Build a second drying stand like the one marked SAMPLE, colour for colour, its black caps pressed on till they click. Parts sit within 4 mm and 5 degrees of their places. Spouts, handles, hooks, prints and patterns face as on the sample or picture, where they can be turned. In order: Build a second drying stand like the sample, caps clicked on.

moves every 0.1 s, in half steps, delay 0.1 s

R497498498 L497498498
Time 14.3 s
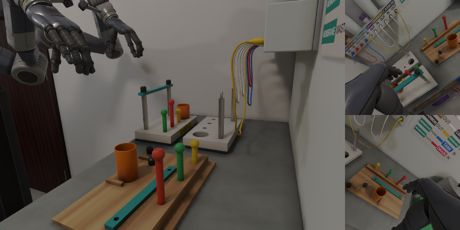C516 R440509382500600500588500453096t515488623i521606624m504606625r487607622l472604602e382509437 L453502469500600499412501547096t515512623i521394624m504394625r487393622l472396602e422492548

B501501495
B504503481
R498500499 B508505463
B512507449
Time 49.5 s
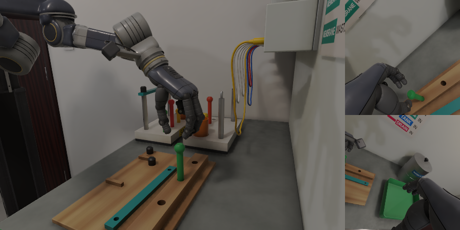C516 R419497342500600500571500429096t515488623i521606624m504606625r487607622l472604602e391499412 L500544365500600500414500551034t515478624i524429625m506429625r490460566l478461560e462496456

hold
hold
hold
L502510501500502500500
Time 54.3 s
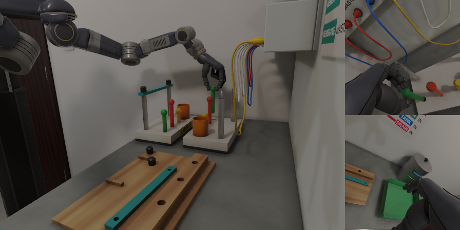C516 R419497342500600500571500429096t515488623i521606624m504606625r487607622l472604602e391499411 L539539475500600500403500524016t515471624i523439625m506440625r490457556l478458551e449502523

L496498499
hold
hold
L501506498
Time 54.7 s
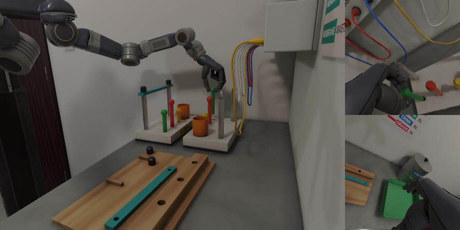C516 R419497342500600500571500429096t515488623i521606624m504606625r487607622l472604602e391499411 L539539475500600500403500524016t515471624i523439625m506440625r490457556l478458551e449502524

L504516498
L503520500
L500518500
L497514500
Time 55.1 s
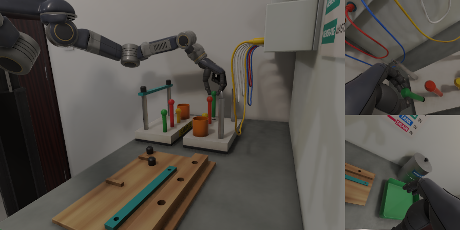C516 R419497342500600500571500429096t515488623i521606624m504606625r487607622l472604602e391499411 L540544475500600500403500524016t515471624i523439625m506440625r490457556l478458551e449504522

L496512499
L496510502
L497508500
hold
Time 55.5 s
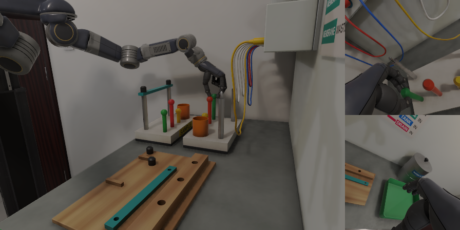C516 R418497342500600500571500429096t515488623i521606624m504606625r487607622l472604602e391499411 L540546475501600500403501524016t515471624i523439625m506441625r490457556l478458551e449506522

hold
L497504500
hold
Lt500483495i499508498m500509496
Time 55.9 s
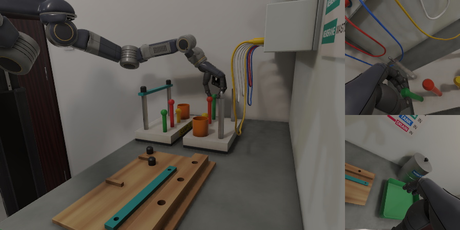C516 R419497342500600500571500429096t515488623i521606624m504606625r487607622l472604602e391499411 L540546475501600500403501524016t515471624i523439625m506441625r490457556l478458551e449506522

L497506500t502471489i498514495m500515493r500500501
L497510500t503463483i497518493m499519490
L496518499t503462482
L496528499i497518492m497520490r500499500
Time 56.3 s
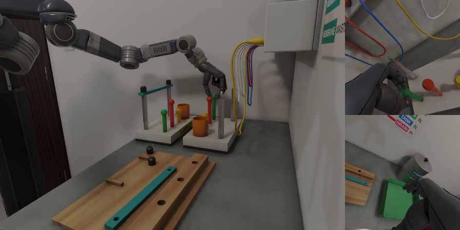C516 R418497342500600500571500429096t515488623i521606624m504606625r487607622l472604602e391499411 L540547475501600500403501524015t515471624i524440625m510441624r490458557l478458551e448506522

L496534502i497517493r500499499
L496540502t504461482
L496542502e497512498
L497538500
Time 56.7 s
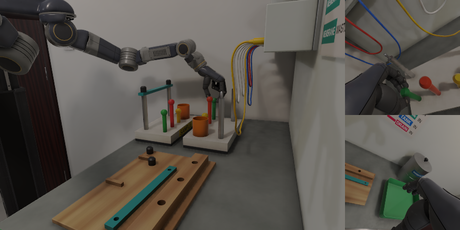C516 R418497342500600500571500429096t515488623i521606624m504606625r487607622l472604602e391499411 L540552475501600500403501524014t514469624i524440625m505441625r490457556l478458551e448508521

L496528502
Lt506462482i497519492m500519490
hold
hold
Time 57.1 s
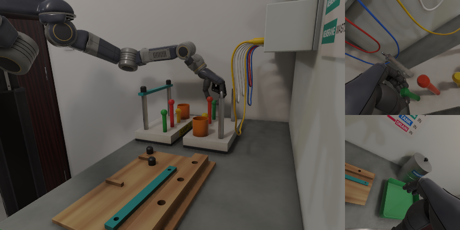C516 R418497342500600500571500429096t515488623i521606624m504606625r487607622l472604602e391499411 L540552475501600500403501524012t514469623i524440625m501444624r490457556l478458551e448509521

L497510500t504471488i497515494m504513493
L497500500t501490497i499505498m503504498
L497498500t499501500i499500500m500498500
L497496500t498502500i499499500m498497500
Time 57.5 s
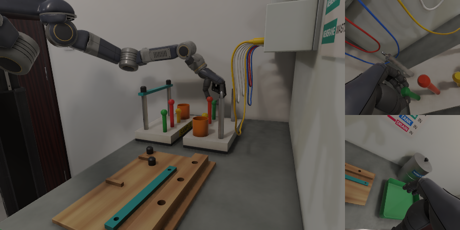C516 R419497342499600500571500429096t515488623i521606624m504606625r487607622l472604602e391499411 L540552475500600500403500524014t515470624i525438625m503443624r490457556l478458551e448508521

L494478501t499503500i499498500m499496500
L494458498t499500500i500500499m500499500
L488438486500502500500t500504500i500495500m499494501r500501501l500500501
L477434470t501505500i500493500m501491501r500502503l501502503e513466502
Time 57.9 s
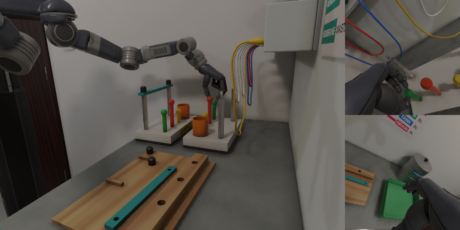C516 R419497342500600500571500429096t515488623i521606624m504606625r487607622l472604602e391499411 L540545474500600500403500525020t513473624i524436625m502440624r490457556l478458551e449505522

L464442443500504500500m502491501r500503505l500501503
L452458422500504500500m503494500r500502506l501502505
L444472412500504500500t501500501m503497500r500500504
L444484410500506500500r500500504l500500503e519492477
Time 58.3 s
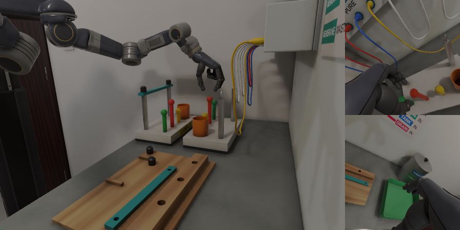C516 R419497342500600500571500429096t515488623i521606624m504606625r487607622l472604602e391499411 L531535459500600500404500527032t515477624i524430625m505430625r490460562l478461556e452502520

L444494410500506500500r500500502l500500502
L444498410500506500500m501500500r500500502
L445504408r500500502l501500501
L445510408500506500500l501500501e523502453
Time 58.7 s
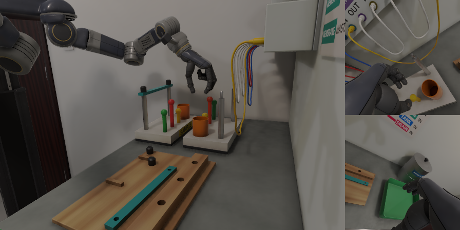C516 R419497342500600500571500429096t515488623i521606624m504606625r487607622l472604602e391499411 L519535438500600500405500531032t515476625i524430625m506430625r490460565l478461558e456502513

L448514407500506500500e523500450
L449514409500506500500e523504443
L448518407500506500500e520508440
L449520409500506500500e517506437
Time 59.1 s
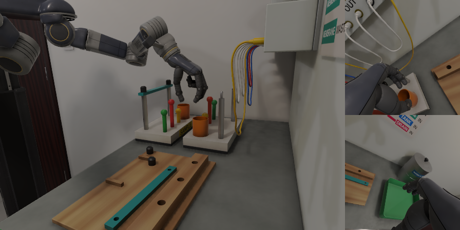C516 R419497342500600500571500429096t515488623i521606624m504606625r487607622l472604602e391499411 L508539418500600500407500536032t515476625i524430625m506430625r490460566l479461559e461503501

L451522410500506500500e515506430
L451524410500506500500e511508428
L451524410498506499500e507508427
L449524409498506499500e503506422
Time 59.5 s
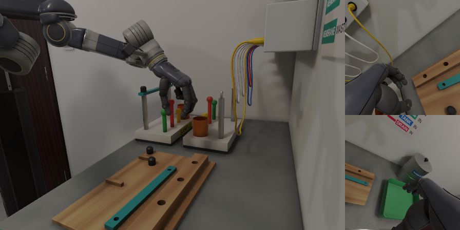C516 R419497342500600500571500429096t515488623i521606624m504606625r487607622l472604602e391499411 L498544397500600500408500540032t515476625i524430625m506430625r490460566l479461559e463504486

L452524408500506500500e498506418
L452524408500506500500e495502416
L452526408498506499500
L451526410498506499500
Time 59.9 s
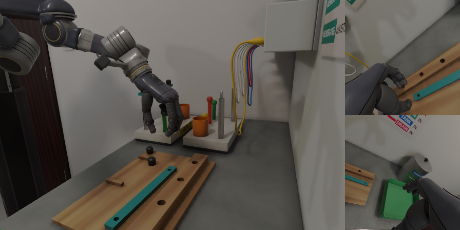C516 R419497342500600500571500429096t515488623i521606624m504606625r487607622l472604602e391499411 L488550377500600500410500544032t515476625i524430625m506430625r490460566l479461559e462505467

L452530411
L454534412498504499500e472502415
L459544418498504499500e467502421
L466548430498504499500e463508430
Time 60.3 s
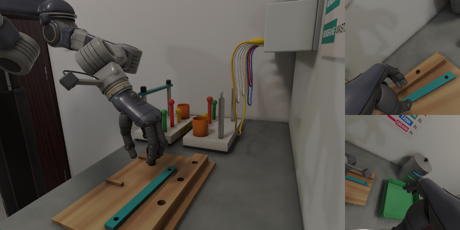C516 R419497342500600500571500429096t515488623i521606624m504606625r487607622l472604602e391499411 L479559357500600500412500547032t515476625i524430625m506430625r490460566l479461559e456506449

L479548454e468512451
L489542478500502500500
L497522493
hold
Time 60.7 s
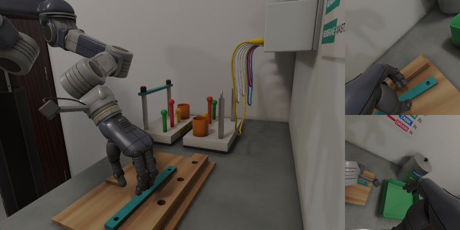C516 R418497341500600500571500429096t515488623i521606624m504606625r487607622l472604602e391499412 L476567350500600501412500548032t515476625i524430625m506430625r490460566l479461559e452508442

L499498502498500499500
hold
L498502503
L499520502
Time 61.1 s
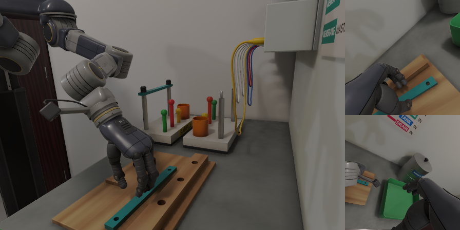C516 R418497342500600500571500429096t515488623i521606624m504606625r487607622l472604602e391499412 L476568351500600500412500548032t515476625i524430625m506430625r490460566l479461559e452508443

L500536503t500495500i500503500m500504500
L500538503t500494500i500504500
L499530502t500494500i500504500m500505500
L497516500t500495500i500504500m500505500
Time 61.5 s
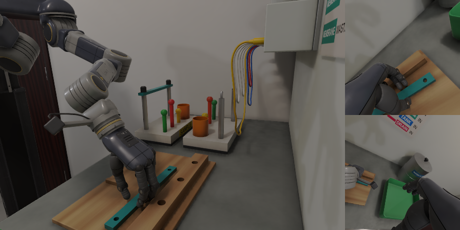C516 R419497342500600500571500429096t515488623i521606624m504606625r487607622l472604602e391499411 L477575351500600500412500548022t515471625i524433625m506435625r490460566l479461559e450512442

Lt500495500i500504501m500499501
L499502502t500500499i500504500
Lt500501499i500506500m500498500
Lt501491498i499504499m500504499r500500499
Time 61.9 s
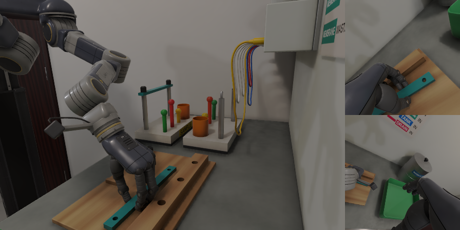C516 R418497342500600500571500429096t515488623i521606624m504606625r487607622l472604602e391499411 L477576351500600500412500548020t515471624i524437626m506435625r490460566l479461559e450512442

Lt502481495i499506497m500507497r500500497l500500498
Lt503474492i498508497m499510497
Lt502477492i498510496r500500497l501500497
L499498502m499510496r500500497
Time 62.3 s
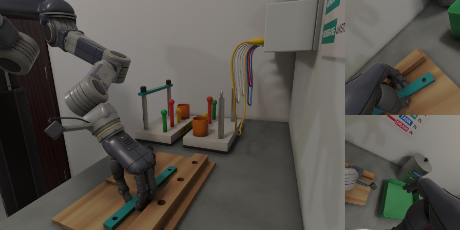C516 R418497342500600500571500429096t515488623i521606624m504606625r487607622l472604602e391499411 L477576351500600500413500548017t515468624i524437625m506436625r490460563l479461557e450512442

L499480502l501499498
L503458507r500500497l500500498
L513436526e528476527
L526428550r500500497l500500498e539474549
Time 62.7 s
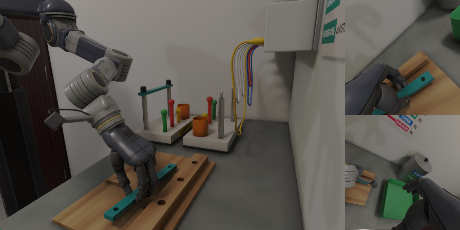C516 R419497341500600500571500429096t515488623i521606624m504606625r487607622l472604602e391499411 L478568353500600500412500548017t515468624i523437625m506436625r490460560l479460554e453509445

L538430568e540480562
L543440579502498501500r500499497l500499498e534486570
L546444581e530484572
L548448582e525486573
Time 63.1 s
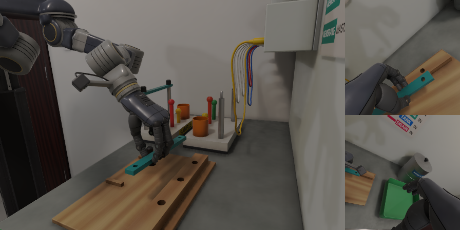C516 R419497342500600500571500429096t515488623i521606624m504606625r487607622l472604602e391499412 L488554369500600500412500547017t515468624i523437625m506436625r490459557l478459552e461505461

L548452585500498500500t502479493r500499499l500499499e519488574
L547454586e515488574
L545454585e510486570
L547454586502498501500r499498499e505486569
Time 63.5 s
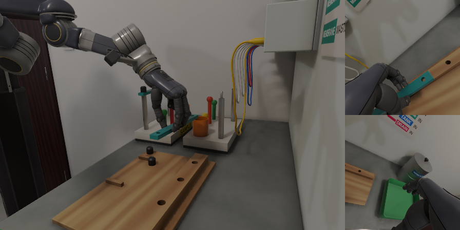C516 R419497342500600500571500429096t515488623i521606624m504606625r487607622l472604602e391499411 L498544388500600500412501547017t515468624i523437625m506437625r490458556l478459551e464503479

L548456585e503484563
L548458585e498486562
L548456585e496484558
L550456586500498500500e495482553
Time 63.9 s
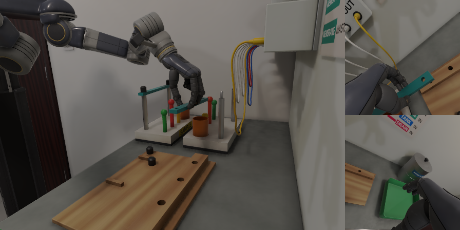C516 R419497342500600500571500429096t515488623i521606624m504606625r487607622l472604602e391499411 L510535407500600500411500546017t515468624i523437625m506437625r490457556l478458551e464499493

L554458584e493482549
L556458580e493482541
L561460577500498500500e495480531
L567462571e499478519
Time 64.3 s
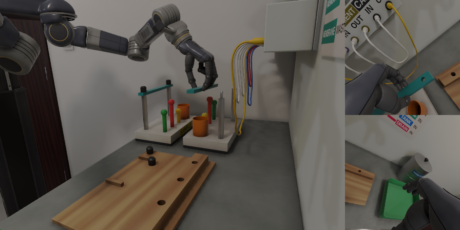C516 R419497342500600500571500429096t515488623i521606624m504606625r487607622l472604602e391499411 L523526425500600500410500545017t515468624i523437625m506437625r490457556l478458551e462495503

L574468559e504478501
L578476542501498498500e510476482
L565490516
L545500495
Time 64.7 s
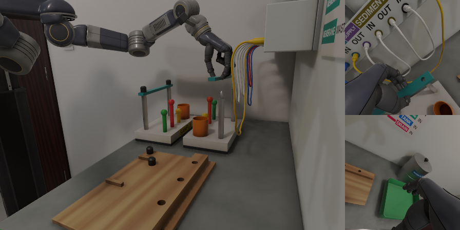C516 R419497342500600500571500429096t515488623i521606624m504606625r487607622l472604602e391499411 L539522435500600500410500544017t515468624i523437625m506437625r490457556l478458551e464491501

L521504490
hold
hold
hold
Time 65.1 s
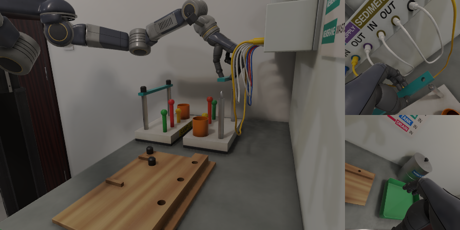C516 R419497342500600500571500429096t515488623i521606624m504606625r487607622l472604602e391499411 L543522434500600500410500544017t515468624i523437625m506437625r490457556l478458551e464490498

hold
hold
L495512497507500497500
L494526498511500495500
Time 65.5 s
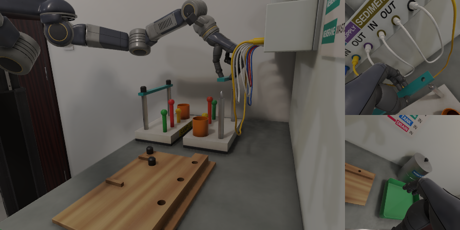C516 R419497342500600500571500429096t515488623i521606624m504606625r487607622l472604602e391499411 L542524434501600502410500543017t515468624i523437625m506437625r490457556l478458551e464491498

L494526498508500496500
L497522500
L497516500
L497512500
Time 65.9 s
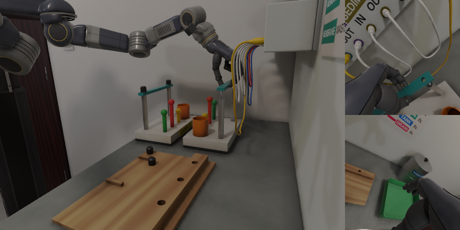C516 R419497342500600500571500429096t515488623i521606624m504606625r487607622l472604602e391499411 L542529434503600506410500544017t515468624i523437625m506437625r490457556l478458551e464493498

L496508499
L496506499
L497502500
hold
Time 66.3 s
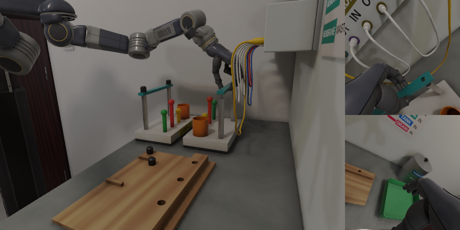C516 R419497342500600500571500429096t515488623i521606624m504606625r487607622l472604602e391499411 L542531434502600505410500544017t515468624i523437625m506437625r490457556l478458551e464494498

hold
hold
hold
L497504500
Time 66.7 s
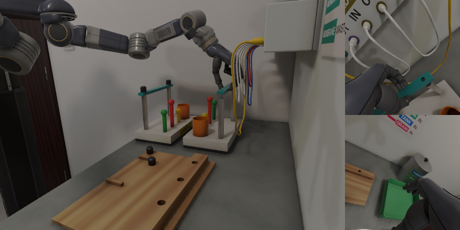C516 R419497342500600500571500429096t515488623i521606624m504606625r487607622l472604602e391499411 L542531434503600505410500544017t515468624i523437625m506437625r490457556l478458551e464494498

L497512500
L497516500
L496516499
hold
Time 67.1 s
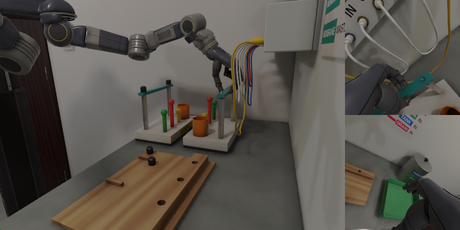C516 R419497342500600500571500429096t515488623i521606624m504606625r487607622l472604602e391499411 L542535434503600505410500543017t515468624i523437625m506437625r490457556l478458551e463496498

hold
L497498500
hold
Le503490500
